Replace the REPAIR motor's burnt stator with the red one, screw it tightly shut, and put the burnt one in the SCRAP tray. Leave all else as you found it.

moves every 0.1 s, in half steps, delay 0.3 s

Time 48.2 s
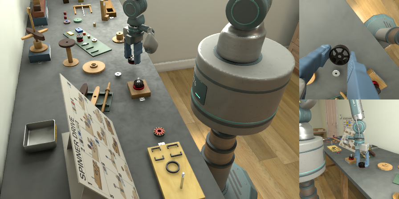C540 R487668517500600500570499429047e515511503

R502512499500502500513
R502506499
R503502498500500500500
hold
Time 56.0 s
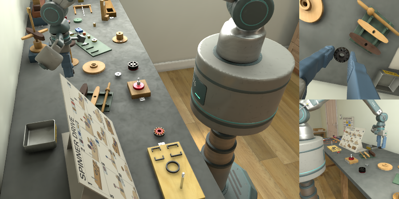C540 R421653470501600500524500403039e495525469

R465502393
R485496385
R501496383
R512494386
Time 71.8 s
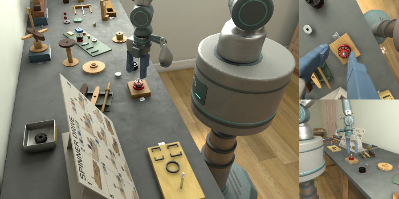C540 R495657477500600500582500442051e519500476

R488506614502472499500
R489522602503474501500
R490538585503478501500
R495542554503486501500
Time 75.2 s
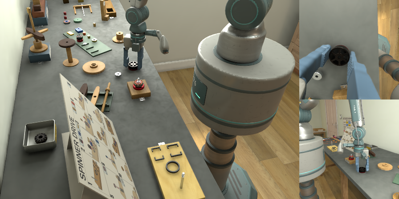C540 R489675521500600500598500478047e511519508

R513412451500486500500
R516430425500478500500
R519460407500474500500
R519482398500472500500
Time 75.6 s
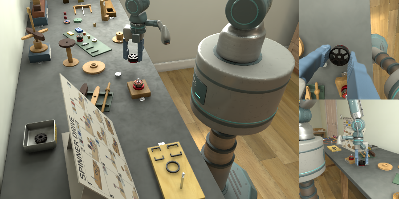C540 R490661518500600500598500481047e517509503

R521496394497470499500
R520500397497470499500
R519502410497474499500
R514504426498480501500
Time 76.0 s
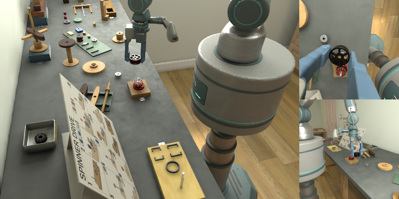C540 R493654499500600501600500499047e522500490

R512514449498486501500
R508526467500490500500
R504532484
R500530493
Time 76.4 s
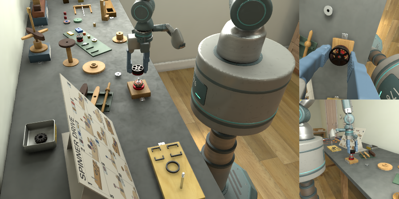C540 R496655482500600500599500516047e521499478

R502518499
hold
hold
hold
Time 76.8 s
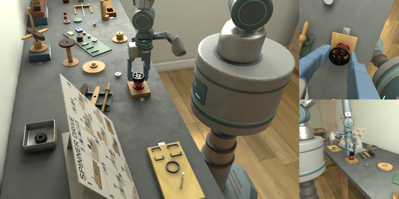C540 R496662478500600500598500520047e515503476

R502504499
R502512499
R502516499
R502516499
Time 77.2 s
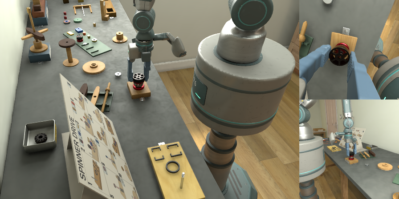C540 R497662479500600500598500519047e514504476

R503516501
R503516501
R502510499
hold
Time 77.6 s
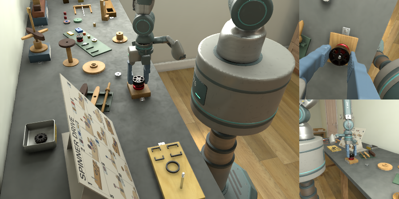C540 R496665478500600500598500519047e511507476

hold
R502502499499500498513
hold
hold
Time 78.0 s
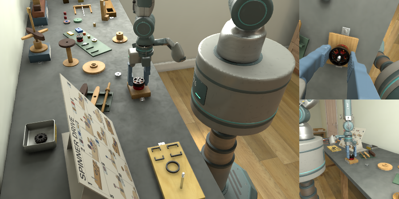C540 R496667479500600500598500519047e509508477

hold
hold
hold
hold
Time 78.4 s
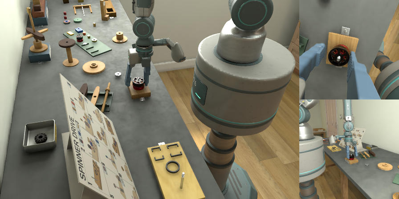C540 R497668479500600500598500519060e509509477

hold
R504486500
R505470501500498500500
R495446512500494500500
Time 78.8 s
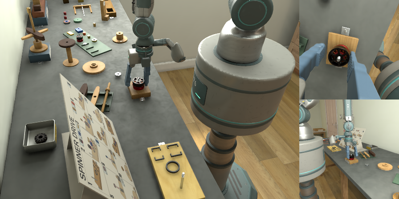C540 R497668479500600500598500519060e509509477

R480434526500488500484
R451450550498478501500
R429476572498468501500
R415498588500462500500
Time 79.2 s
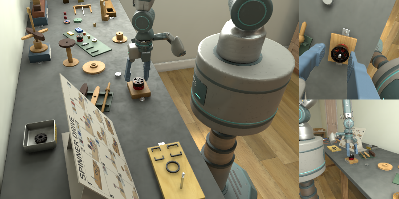C540 R496662480501600500598499521060e514504477

R415508588501462502500
R427528576501468502500
R442544562501474502500
R464550538503484501500
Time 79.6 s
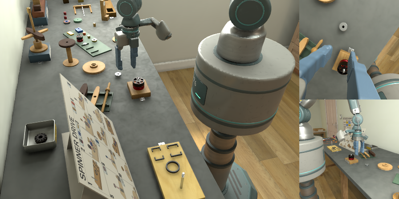C540 R481656495501600499590500544044e517503484

R484544516503492501500
R498526501
hold
hold
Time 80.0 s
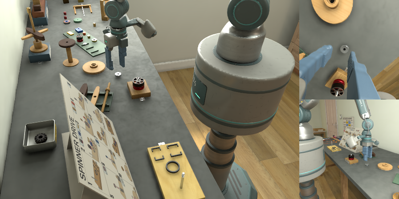C540 R470665507501600499582500558044e509513493

hold
R502514499
R502530499
R502536499
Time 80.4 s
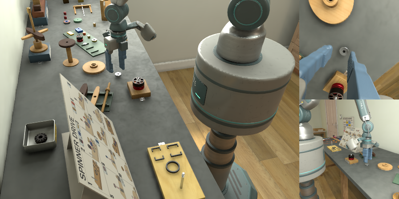C540 R470667507501600500581500558044e507516494

R502530499
R502524499
R501516497
R501508497
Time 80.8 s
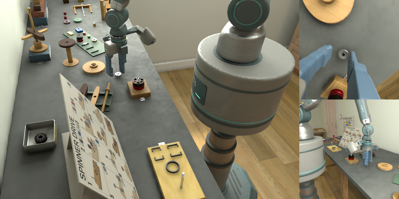C540 R470673507501600500581500558044e504520495

R501502497501500502460
R501502497500500500460
R501502497498500501460
hold
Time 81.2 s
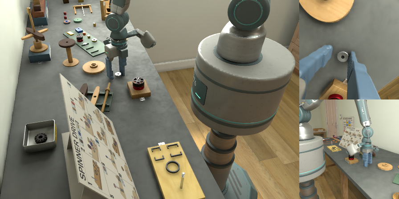C540 R470676507500600500582500558044e502523495

hold
hold
hold
R501502497500500500473
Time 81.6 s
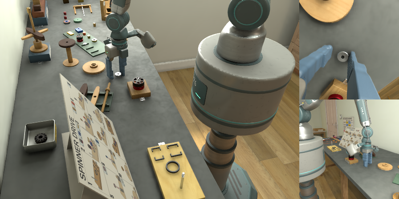C540 R470676507500600500582500558044e502522495

hold
hold
hold
hold
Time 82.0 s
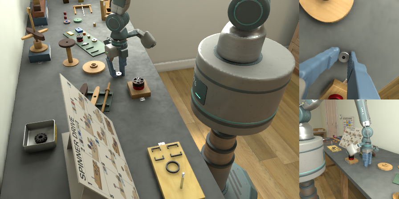C540 R470676507500600500582500558027e502522495

R501488497
R501472497
R506442494500498500500
R515420486500494500500
R527412470500486500500
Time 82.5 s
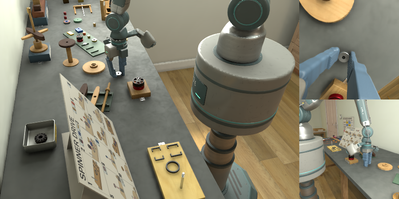C540 R470676507500600500582500558027e502522495

R540424453500480500500
R552448439500472500500
R561470431499468498500
R564490427499466498500
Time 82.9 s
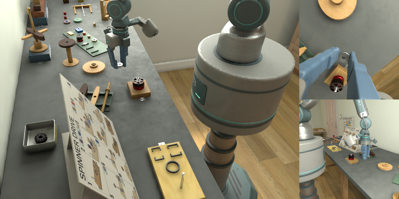C540 R472662504500600500579500561027e510511491

R561498431499468498500
R551504442500474500500
R539506456498480501500
R526512473497488499500
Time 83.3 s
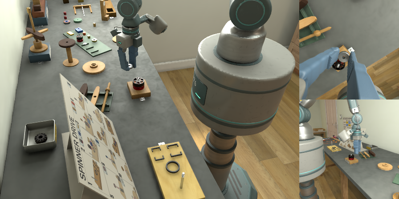C540 R485655489500600500562500579027e518502482

R516516484499494498500
R508512493500498500500
hold
hold
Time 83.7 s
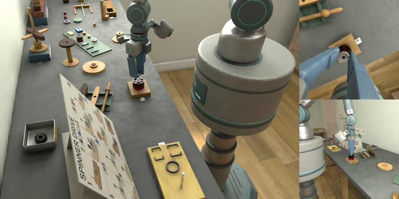C540 R492657481500600500551500586027e518501477

hold
R502502499
R500506500
R500508500
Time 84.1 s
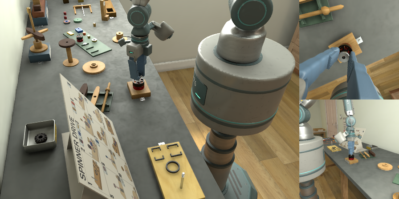C540 R492658480500600500551500586027e516502477

R502508499
R502510499
R502510499
hold
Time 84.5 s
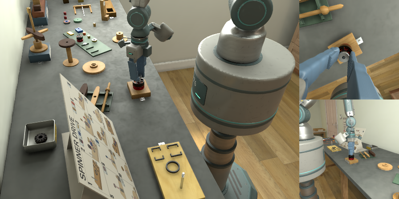C540 R492660480500600500551500586027e515503477

hold
R502502499500516500500
R505502497500538500500
R506502494500570500500
